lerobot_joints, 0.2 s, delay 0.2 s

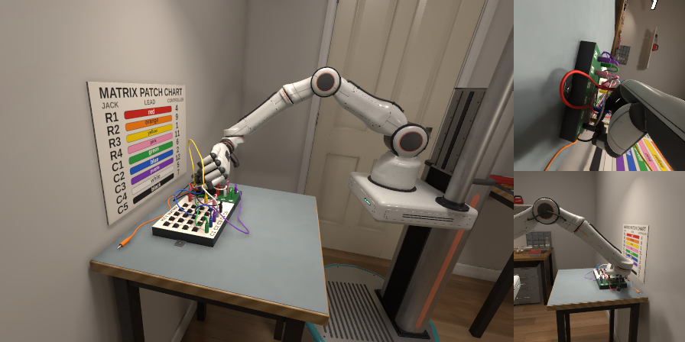R joints 11 56 76 -80 -83 6, 808 98 55, 74 45 -50, -51 86 1, 0, tips 23 54 155, 26 78 158, 9 64 89, -15 61 79, -32 60 72. Torso joints 516. Base. Camera 587 861 413, 0 -94 -34, -100 -3 9
{"j1.pos": 11.2, "j2.pos": 56.0, "j3.pos": 75.8, "j4.pos": -79.8, "j5.pos": -82.8, "j6.pos": 5.8, "grip.pos": 0, "thumb_x.pos": 22.6, "thumb_y.pos": 54.3, "thumb_z.pos": 154.9, "index_x.pos": 25.9, "index_y.pos": 77.6, "index_z.pos": 158.2, "middle_x.pos": 9.1, "middle_y.pos": 64.4, "middle_z.pos": 88.5, "ring_x.pos": -14.6, "ring_y.pos": 60.8, "ring_z.pos": 79.4, "little_x.pos": -31.6, "little_y.pos": 59.8, "little_z.pos": 72.2, "t1.pos": 516.4, "forward.pos": 0.0, "left.pos": 0.0, "turn_left.pos": 0.0}

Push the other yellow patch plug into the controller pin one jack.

{"j1.pos": 11.3, "j2.pos": 57.4, "j3.pos": 76.0, "j4.pos": -79.4, "j5.pos": -82.5, "j6.pos": 4.0, "grip.pos": 0, "thumb_x.pos": 28.0, "thumb_y.pos": 78.8, "thumb_z.pos": 140.3, "index_x.pos": 32.0, "index_y.pos": 51.5, "index_z.pos": 140.8, "middle_x.pos": 9.1, "middle_y.pos": 64.5, "middle_z.pos": 88.5, "ring_x.pos": -14.9, "ring_y.pos": 61.2, "ring_z.pos": 79.3, "little_x.pos": -30.8, "little_y.pos": 59.3, "little_z.pos": 72.5, "t1.pos": 515.6, "forward.pos": 0.1, "left.pos": 0.1, "turn_left.pos": 0.0}
